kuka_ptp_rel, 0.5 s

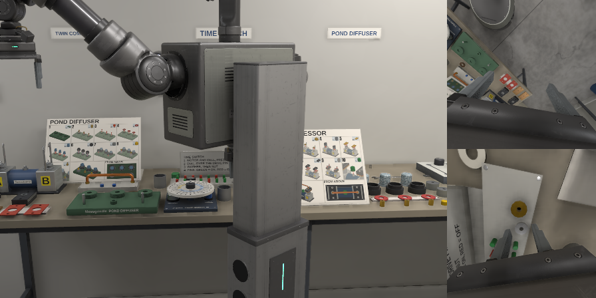R joints 83 49 -122 107 -55 -14 68, 426 -357 43, 0 0 -100, -97 23 0, 42. L joints -14 136 19 106 -74 42 127, 417 477 480, 0 0 -100, 0 100 0, 110. Torso joints 826. Base. Camera -899 822 587, 74 -63 -23, -64 -77 0

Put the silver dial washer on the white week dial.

R: PTP_REL {A1 -1.46, A2 -0.47, A3 0.02, A4 -1.48, A5 1.11, A6 -0.36, A7 -0.99}
